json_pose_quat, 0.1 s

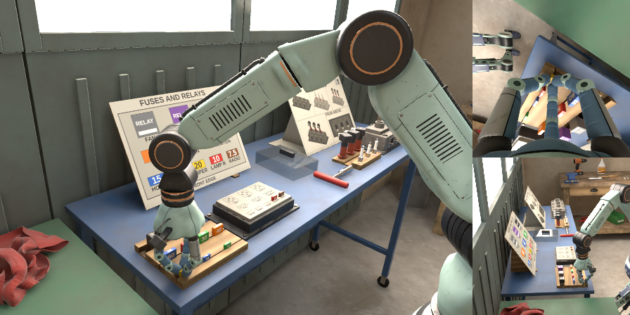R 456 192 32, -6 1 -100, 96 -27 -6, 2, tips 0 -10 145, 6 6 144, -5 6 144. Base. Camera 107 652 507, 43 -82 -38, -88 -48 4
{"arm": {"position": [0.456, 0.192, 0.032], "rotation": [0.021, -0.796, -0.604, 0.020], "gripper": 0.002, "thumb": [0.000, -0.010, 0.145], "index": [0.006, 0.006, 0.144], "middle": [-0.005, 0.006, 0.144]}, "base": [0.000, 0.000, 0.000]}

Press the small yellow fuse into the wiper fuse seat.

{"arm": {"position": [0.456, 0.191, 0.042], "gripper": 0.003, "thumb": [0.000, 0.007, 0.135], "index": [-0.008, -0.007, 0.132], "middle": [0.008, -0.007, 0.132]}}
